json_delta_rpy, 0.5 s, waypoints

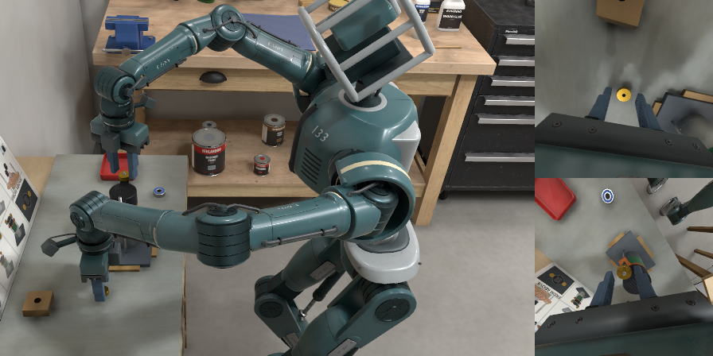R 530 12 196, -1 0 -100, -89 45 0, 36. L 566 203 38, 1 0 -100, 0 -100 0, 42. Base. Camera 356 1043 988, -11 -78 -61, -99 8 7

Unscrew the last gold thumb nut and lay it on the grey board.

{"right": {"position": {"x": 0.5, "y": 0.9, "z": -11.8}, "rotation": {"roll": 0.0, "pitch": 0.1, "yaw": 10.4}, "grip": 0.13}, "left": {"position": {"x": -14.9, "y": -7.0, "z": 34.9}, "rotation": {"roll": -18.0, "pitch": -8.8, "yaw": -24.0}, "grip": 0.73}, "base": {"forward": -0.2, "left": 0.1, "turn_left": 0.0}}
